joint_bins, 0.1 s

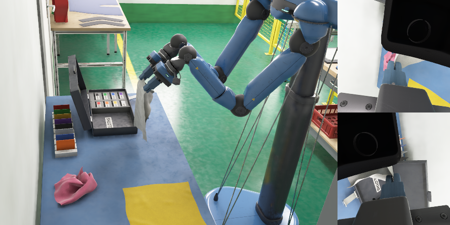R joints -17 25 111 -7 -91 -78, 656 -68 341, 70 9 -71, 71 0 71, 2. L joints -21 26 109 -10 -91 -75, 655 37 341, 70 -9 -71, -71 0 -70, 2. Torso joints 745. Base. Camera 968 1516 1102, -24 -83 -50, -97 23 8

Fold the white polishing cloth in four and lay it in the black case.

128 128 128 128 128 128 8 128 128 128 128 128 128 8 128 130 127 128
